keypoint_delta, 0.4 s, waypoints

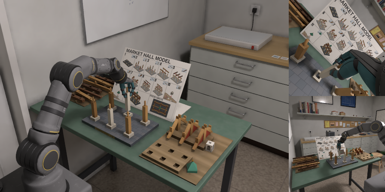R -87 663 1235, 0 100 0, 62 0 79, 14, tips 13 27 104, 18 53 106, 3 53 105. Base. Camera 803, 0 48 88, 100 0 0

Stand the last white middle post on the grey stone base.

R500508499508501511491501490t501510497i500493498m500496499 B500500500
